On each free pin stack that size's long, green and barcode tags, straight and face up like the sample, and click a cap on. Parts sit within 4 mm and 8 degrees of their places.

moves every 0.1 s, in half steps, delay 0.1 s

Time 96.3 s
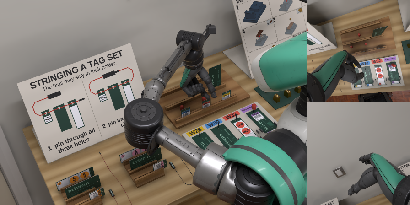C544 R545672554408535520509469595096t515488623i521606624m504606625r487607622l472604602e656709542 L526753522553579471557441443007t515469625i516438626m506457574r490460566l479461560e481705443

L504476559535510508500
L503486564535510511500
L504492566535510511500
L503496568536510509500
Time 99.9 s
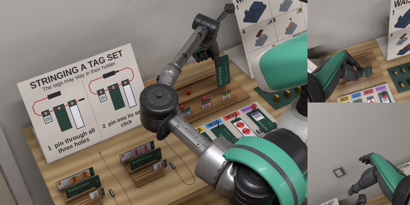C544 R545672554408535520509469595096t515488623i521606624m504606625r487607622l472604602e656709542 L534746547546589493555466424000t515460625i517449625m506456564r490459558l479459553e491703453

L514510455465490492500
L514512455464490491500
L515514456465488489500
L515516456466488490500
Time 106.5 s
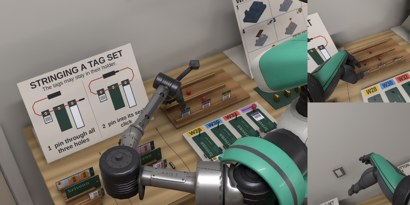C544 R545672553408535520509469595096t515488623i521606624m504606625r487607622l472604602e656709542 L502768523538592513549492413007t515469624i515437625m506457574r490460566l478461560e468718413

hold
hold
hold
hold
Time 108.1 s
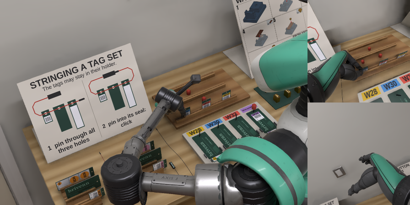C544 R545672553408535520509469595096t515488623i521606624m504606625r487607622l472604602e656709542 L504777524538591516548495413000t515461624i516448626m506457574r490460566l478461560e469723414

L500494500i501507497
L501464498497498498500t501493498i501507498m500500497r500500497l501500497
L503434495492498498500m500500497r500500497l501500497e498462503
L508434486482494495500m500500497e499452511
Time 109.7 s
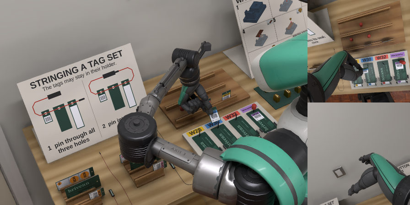C544 R545672554408535520509469595096t515488623i521606624m504606625r487607622l472604602e656709542 L527767511562569462555427459000t515461624i517449625m507456565r490459558l479459552e479713439

L524530493465490489500
L514534496470492492500
L505534498476494494500
L500520500486496497500
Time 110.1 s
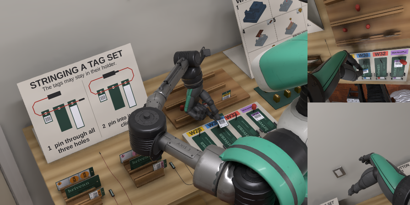C544 R545672554408535520509470595096t515488623i521606624m504606625r487607622l472604602e656709542 L530773510568555452552417480000t515461624i517449625m507456565r490459558l479459552e484717447

hold
L500500500
L501500498
hold
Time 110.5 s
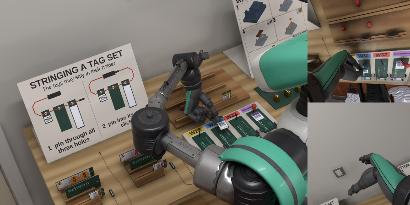C544 R545672553408535520509469595096t515488623i521606624m504606625r487607622l472604602e656709542 L530774510569553451552416482000t515461624i517449625m507456565r490459558l479459552e485718447

L500502500500504500500
L500506500500506500500
L500512500500506500500
L500518500502506501500
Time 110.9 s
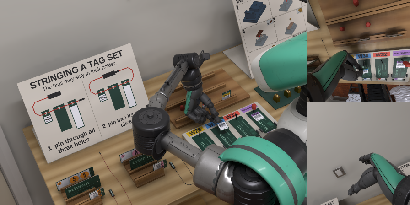C544 R545672554408535520509469595096t515488623i521606624m504606625r487607622l472604602e656709542 L530775510567553449551416480000t515461624i517449625m507456565r490459558l479459552e485718448

L500518500
L501514498
L500512500
L500512500
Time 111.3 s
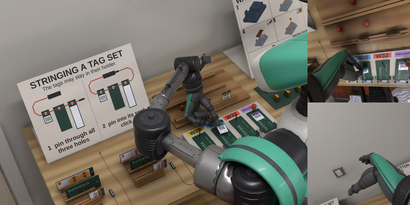C544 R545672554408535520509469595096t515488623i521606624m504606625r487607622l472604602e656709542 L530779510566554448551417479000t515461624i517449625m507456565r490459558l479459552e486720448

L500508500
hold
Lt502492498r500499499
hold
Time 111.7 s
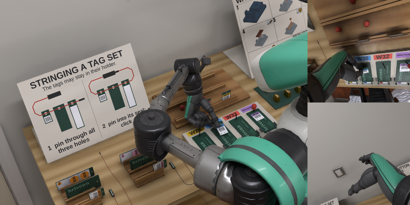C544 R545672554408535520509469595096t515488623i521606624m504606625r487607622l472604602e656709542 L530780510566554448551417479000t515461624i517449625m507456565r490458558l479459552e486720448

L500500500502502501500
L500498500510510503500
L502498501518518508500t501495498i500505498
L502496501515514506500t500498499i500502499
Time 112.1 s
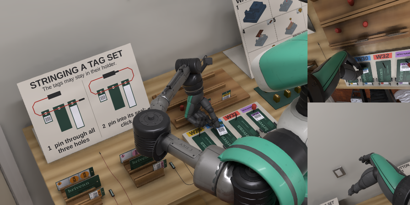C544 R545672554408535520509470595096t515488623i521606624m504606625r487607622l472604602e656709542 L530780510561559448552420470000t515460624i517449626m507456565r490458557l479459552e485720447

Lt500501500i500499500
Lt500502500
Lt500502500i500499500
Lt500503500i500498500
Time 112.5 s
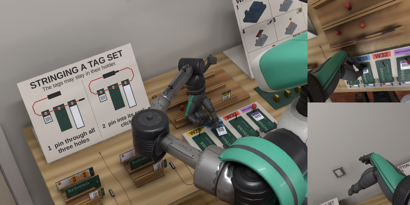C544 R545672554408535520509469595096t515488623i521606624m504606625r487607622l472604602e656709542 L530780510559561448552421467000t515462624i517447626m507456565r490458557l479459552e484719447

Lt500505500i499493500m500500501r500501501l500500501
Lt500505500i499492500m500501505r500501502
Lt500503500m500500504r500502506l501503503
Lm500499504l500502505
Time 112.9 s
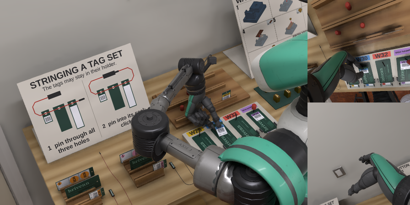C544 R545672554408535520509469595096t515488623i521606624m504606625r487607622l472604602e656709542 L530780510560561448552421467004t515467624i516440625m507456569r490459560l479460554e484719447

L498500499m500499503
L492500498r500500503
L487498495m500500502l501500502
L485492494m500500502r500500502
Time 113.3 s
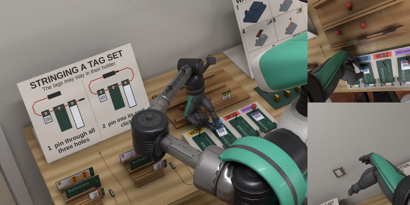C544 R545672554408535520509469595096t515488623i521606624m504606625r487607622l472604602e656709542 L529780509560561448552421467005t515468624i516439626m507455572r490460565l478461558e484719446

L487484495
L492468493m500501501
L497456496502502501500t500502500i500498500m500501501e494472494
L497456505511504504500
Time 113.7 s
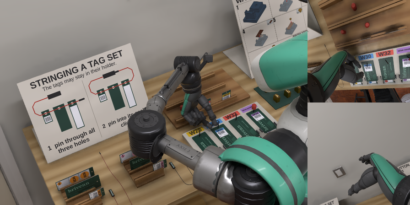C544 R545672554408535520509469595096t515488623i521606624m504606625r487607622l472604602e656709542 L527774508559562448552421466006t515468624i516439626m507456573r490460566l479461559e482716445

L497466514522506505500
L495472522531506506500
L494476527535506508500
L493478528536508509500
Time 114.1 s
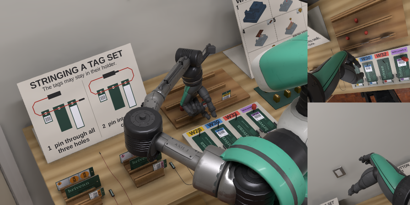C544 R545672553408535520509469595096t515488623i521606624m504606625r487607622l472604602e656709542 L525768513554574459554432450008t515470624i516437626m507456574r490460566l479461559e480712441

L493480528537508507500
L492484527537508507500
L489486528537506507500
L489490528537508507500
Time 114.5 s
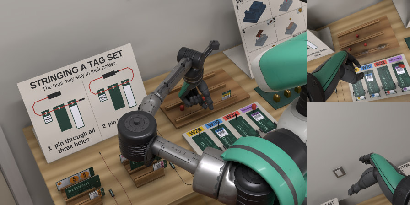C544 R545672554408535520509469595096t515488623i521606624m504606625r487607622l472604602e656709542 L523765520547585477554452431008t515470624i516437626m507456574r490460566l479461559e477711436

L491492529537508507500e488498477
L490496531536506509500
L488498530536506509500
L488502530537508507500
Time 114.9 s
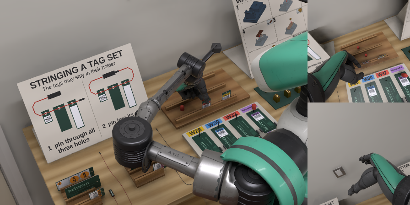C544 R545672554408535520509469595096t515488623i521606624m504606625r487607622l472604602e656709542 L521764527541591498552475418008t515470624i516437626m507456574r490460566l479461559e474712431

L490510526536508506500
L492526518527506506500
L496536511517502503500
L499528506509500500500
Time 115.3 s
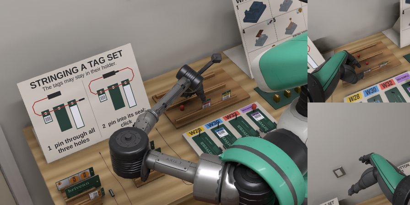C544 R545672553408535520509469595096t515488623i521606624m504606625r487607622l472604602e656709542 L519769532537592514549494413008t515470624i516437626m507456574r490460566l479461559e473717428

hold
hold
hold
L503514502
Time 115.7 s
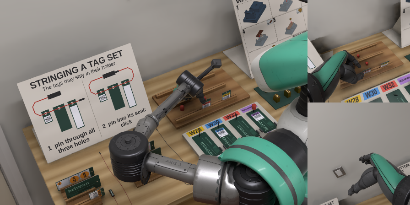C544 R545672553408535520509469595096t515488623i521606624m504606625r487607622l472604602e656709542 L519770532537591516549495413008t515470624i516437626m507456574r490460566l479461559e473718428

L509528505t500497500i500503500
L511532504t500495500i500505500e506512510
L511526504i500505500e504508509
L508514502t500496500i500506500e503504506
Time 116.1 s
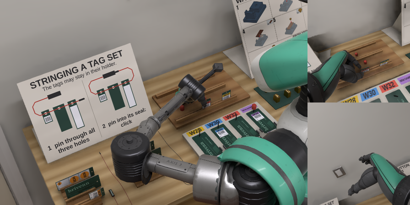C544 R545672554408535520509469595096t515488623i521606624m504606625r487607622l472604602e656709542 L521776533537591516549495413002t515466624i516441626m507456574r490460566l479461559e474720430

Lt500496500i501506500
Lt500496500i501506500
Lt500496500i501505499
L500500500t500496500
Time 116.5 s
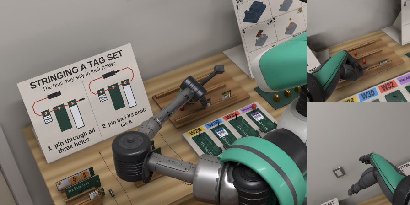C544 R545672553408535520509469595096t515488623i521606624m504606625r487607622l472604602e656709542 L521777533537591516549495413000t515462624i517447626m507456574r490460566l479461559e474721430

Lt500499499
Lt501495498i501506498m500500499r500500499l500499499
Lt501494497i501508497m500500497r500500497l500500498
L500494500l501500497
L501464498497500498500i501507498m500500497r500500497l501500497
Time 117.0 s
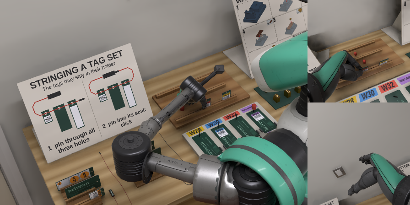C544 R545672554408535520509469595096t515488623i521606624m504606625r487607622l472604602e656709542 L521777534537591516549495413000t515461624i517449625m507456572r490460564l479461558e474721430

L503434495493498496500m500500497r500500497
L508434486482494495500m500500497r500500497l500500498
L515456477470492492500
L524476474464490491500t501493498m500500497r500499498l500499498
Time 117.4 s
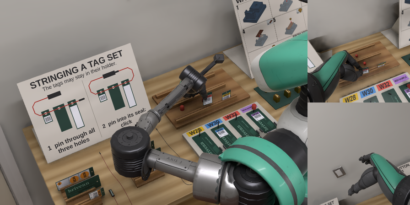C544 R545672553408535520509469595096t515488623i521606624m504606625r487607622l472604602e656709542 L522766531540591509551486415000t515461624i517450625m507456568r491460560l479461555e474714432

L529488477463488488500e519476536
L533498482463488488500e521482537
L537504484462490490500m500499498r499499499l500499499
L538506485462490490500
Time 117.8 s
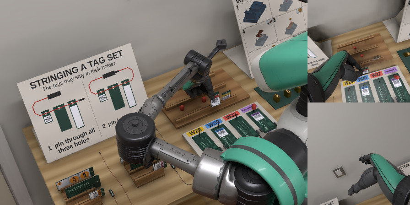C544 R545672554408535520509469595096t515488623i521606624m504606625r487607622l472604602e656709542 L529764526548587489555460427000t515461624i517450625m507456566r491459559l479460553e478711439

L539508483463488488500
L538508485463488488500r500499499
L537510484463490488500
L536512486463490488500
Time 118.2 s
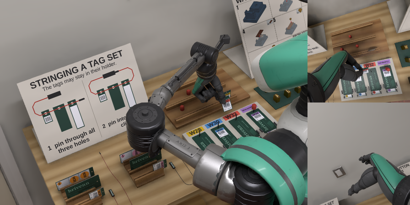C544 R545672553408535520509469595096t515488623i521606624m504606625r487607622l472604602e656709542 L537765522556577471556438445000t515461624i517450625m507455564r490458558l479459552e484712447

L533516486464488491500
L529522489464488491500
L524530490465490489500
L513534493469492490500
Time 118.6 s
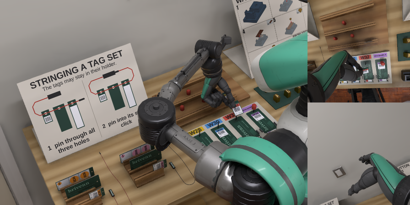C544 R545672554408535520509469595096t515488623i521606624m504606625r487607622l472604602e656709542 L544769519565563457555422468000t515461624i517450625m507455564r490458558l479459552e491716454

L504534497476494494500
L500522500488496498500
hold
hold
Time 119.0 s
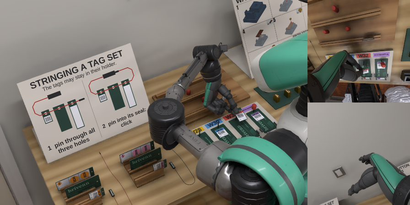C544 R545672554408535520509470595096t515488623i521606624m504606625r487607622l472604602e656709542 L546774518569554451552417482000t515461624i517450625m507455564r490458558l479459552e495720457

hold
hold
L500502500500504500500
L498508499500506500500
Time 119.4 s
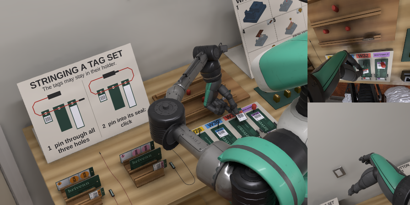C544 R545672553408535520509469595096t515488623i521606624m504606625r487607622l472604602e656709542 L546774518569554451552417482000t515461624i517450625m507455564r490458558l479459552e495720457

L498514499500506500500e506500506
L500516500500506500500
L500516500
L500516500
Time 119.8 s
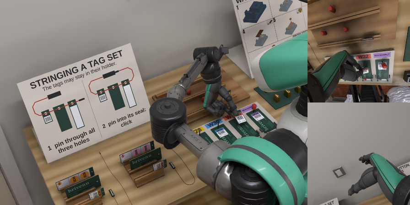C544 R545672554408535520509469595096t515488623i521606624m504606625r487607622l472604602e656709542 L545777518566554448551417479000t515461624i517450625m507455564r490458558l479459552e496721458

L500514500
L500512500
hold
hold
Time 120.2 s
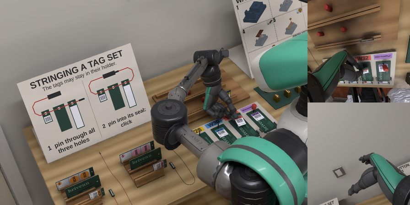C544 R545672554408535520509469595096t515488623i521606624m504606625r487607622l472604602e656709542 L545780518566554448551417479000t515461624i517450625m507455564r490458558l479459552e496722458

hold
L500498500511506504500
L501498498520510509500t501495499i501504499e483504486
L501496498517508507500t500498500i500501500
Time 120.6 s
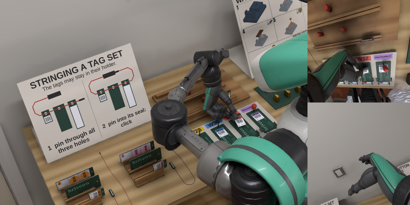C544 R545672554408535520509470595096t515488623i521606624m504606625r487607622l472604602e656709542 L545780518564558449552419474000t515461624i517450625m507455564r490458558l479459552e494722457

Lt500501500i500499500
L500498500502500501500t500501500
L500500500t500502500i500499500
Lt500503500i499498500
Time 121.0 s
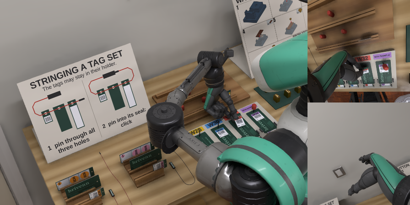C544 R545672554408535520509469595096t515488623i521606624m504606625r487607622l472604602e656709542 L545780518561562451554422468000t515462624i517448626m507455564r490458558l479459552e494722456

Lt500506500i499493500m500500502r500500501l500500501
Li499492500m500501505r500500503l500500503
Lt500503500m500500504r500501504l500501503
Lt500499500m500501506r500500504l500501503
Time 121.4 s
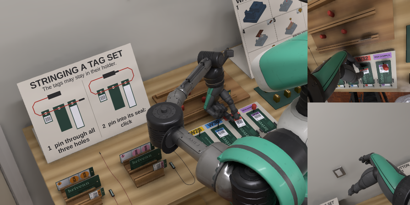C544 R545672553408535520509469595096t515488623i521606624m504606625r487607622l472604602e656709542 L545780518561562451554422468004t515468624i516442625m507456568r490458560l478459554e494722456

Lt500499500m500501504r500500503
L492498498m499501504r500500502l500500502
L487496495r500500502
L485492494m500500502l500500502
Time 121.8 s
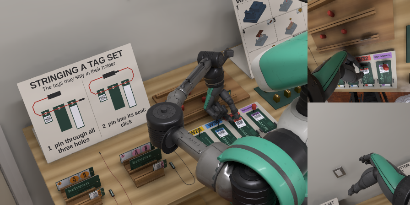C544 R545672554408535520509470595096t515488623i521606624m504606625r487607622l472604602e656709542 L544780518561562451554422468004t515467624i516439626m506457573r490458563l478460557e493722455

L487486495r500500502
L491470495r500501501
L497456496502502501500t500502500i499498500r500501501l501500501
L500458504511504504500
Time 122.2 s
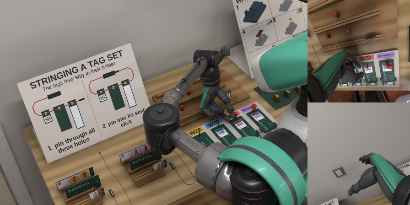C544 R545672554408535520509469595096t515488623i521606624m504606625r487607622l472604602e656709542 L542775517561562451554422468004t515467624i516439626m507457574r490459565l478460559e491720454

L500466516522506505500i500498500r500501501l501501501
L498472524530508508500
L496476528535508508500
L495478529536508509500
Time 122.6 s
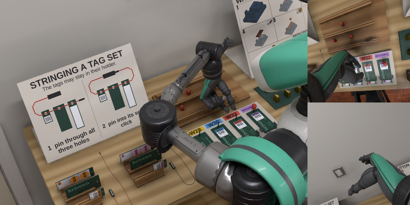C544 R545672554408535520509469595096t515488623i521606624m504606625r487607622l472604602e656709541 L541769521556572459555431453007t515469624i516438626m507457574r490460566l479461560e488716452

L495480529535508508500
L495482529535510508500
L494486531536510509500
L494490531536510509500
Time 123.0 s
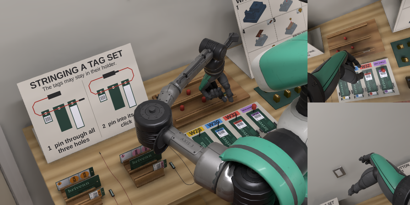C544 R545672554408535520509469595096t515488623i521606624m504606625r487607622l472604602e656709541 L540765528549584476555449434007t515469624i516437626m507457574r490460566l479461560e486714449

L492494530537508507500e485496482
L492496530537508507500
L491498532536508509500
L491504532536510509500
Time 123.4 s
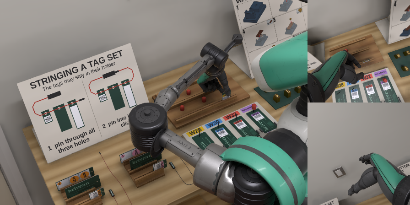C544 R545672553408535520509469595096t515488623i521606624m504606625r487607622l472604602e657709541 L538764535542591496553472420007t515469624i516437626m507457574r490460566l479461560e483714445

L492510530535508508500
L495524522527506506500
L498536512517504503500
L500528504509502500500
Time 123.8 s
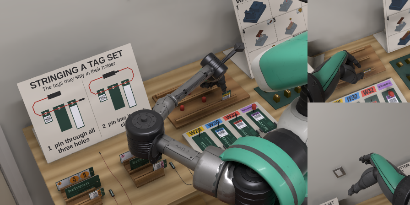C544 R545672553408535520509469595096t515488623i521606624m504606625r487607622l472604602e657709541 L536768541537592513549492413007t515469624i516437626m507457574r490460566l479461560e481718443

hold
hold
hold
L503514502
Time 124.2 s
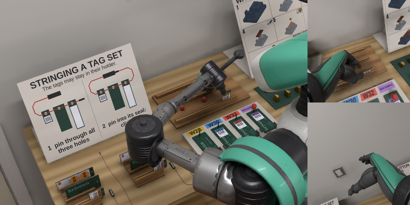C544 R545672554408535520509469595096t515488623i521606624m504606625r487607622l472604602e656709542 L536770542537591515549495413007t515469624i516437626m507457574r490460566l479461560e481720443

L509528505502500501500t500497500i500503500e507508508
L513532505t500495500i500505500
L511524504i500506500
L508516502t500496500i500506500
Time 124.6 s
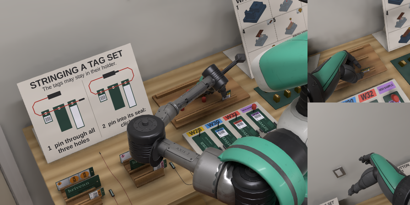C544 R545672554408535520509470595096t515488623i521606624m504606625r487607622l472604602e656709542 L538776543537592516549496413002t515466624i516441626m507457574r490460566l479461560e483722444

Lt500496500i501506500
Lt500496500i501506499
Lt500496500
Lt500496500
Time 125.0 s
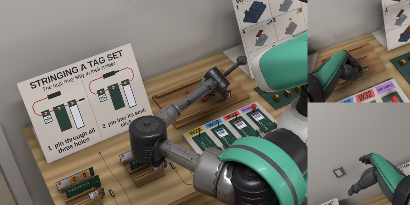C544 R545672553408535520509469595096t515488623i521606624m504606625r487607622l472604602e656709542 L539777543537591516549496413000t515462624i517448626m507457574r490460566l479461560e483722445

Lt500497499i500503499r500500499
Lt501494497i501508497m500500497r500500497l500500498
hold
L500492500t501493498i501508498m500500497r500500497l501500497
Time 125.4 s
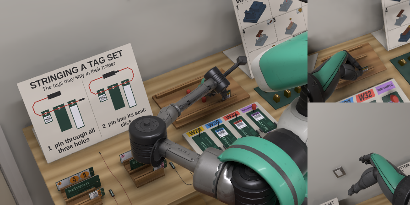C544 R545672553408535520509469595096t515488623i521606624m504606625r487607622l472604602e656709542 L539777543537591516549496413000t515461624i517449625m507457573r490460565l479461559e483722445

L501464498498498499500i501507498m500500497r500500497
L502434497492498498500m500500497r500500497l501499497
L506436485481494494500m500500497r500500497
L510454474471490491500i501504499m500500497r500500497l500500498
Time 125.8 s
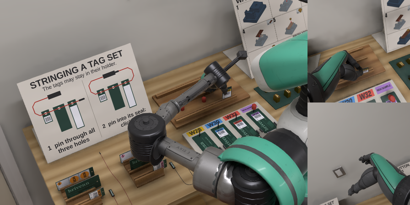C544 R545672554408535520509469595096t515488623i521606624m504606625r487607622l472604602e656709542 L539768542538592513550492414000t515462625i517451625m507456569r490460561l479461555e483717445

L499476461465490489500m500500497r500499498l500500498e503472506
L483488452463490488500
L463500443461490487500t501491497m500499498r499499499l500499499
L453506437460490489500
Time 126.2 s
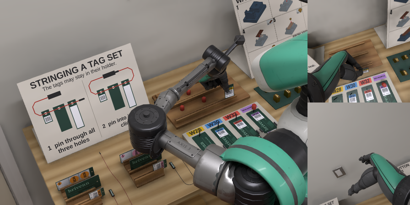C544 R545672554408535520509470595096t515488623i521606624m504606625r487607622l472604602e656709542 L538763533545589494555468423000t515461625i517450625m507456566r491459559l479460553e482714444

L447508434460488489500
L447508434462488490500t501493498r500499499l500499499
L446510433463490488500e481500469
L445510435461490487500
